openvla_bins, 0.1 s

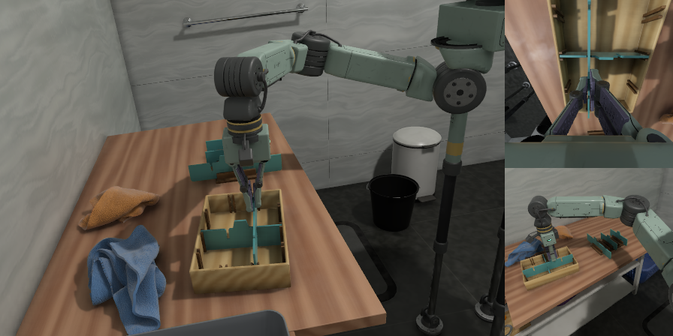R 2 61 819, 10 89 45, -100 8 5, 3. Camera 517, -10 -89 -45

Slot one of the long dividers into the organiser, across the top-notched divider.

128 130 129 128 128 128 0
